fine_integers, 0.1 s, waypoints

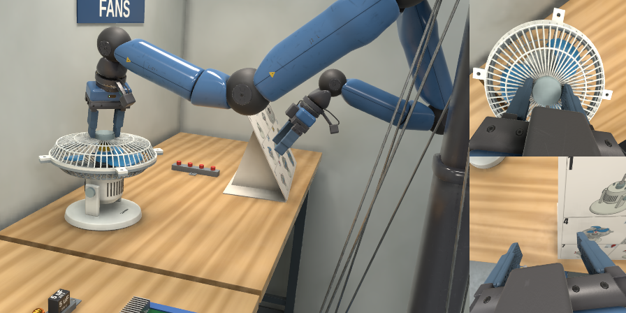R 334 -151 1026, 54 14 -83, 25 -97 0, 94. L 713 151 1073, 23 -22 -95, -70 -71 0, 50. Base. Camera 100 1239 1376, 24 -93 -27, -96 -27 8
33447,-15102,102558,-29095,-3703,-8961,9400,71318,15109,107302,27619,-11389,4496,4961,0,0,0

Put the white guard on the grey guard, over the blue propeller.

33441,-15112,102606,-29129,-3594,-8843,9400,71339,15098,107112,27632,-11535,4363,6643,12,-58,-2
